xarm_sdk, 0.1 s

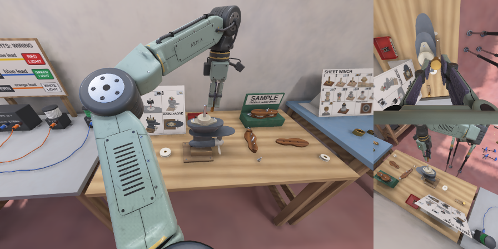R 726 -86 1113, -1 1 -100, -100 1 1, 23. Base. Head 2 37. Camera 243 3 1362, 80 2 -60, 3 -100 0
arm.set_servo_cartesian([726.0, -86.0, 1113.4, 179.3, 0.4, -90.6])
arm.set_gripper_position(166)
base.move(0.0, 0.0, 0.0)
head.move(1.7, 37.2)

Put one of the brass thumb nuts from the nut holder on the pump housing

arm.set_servo_cartesian([752.8, -101.6, 1107.0, 180.0, 0.0, -77.6])
arm.set_gripper_position(2)
base.move(0.0, -0.2, 0.0)
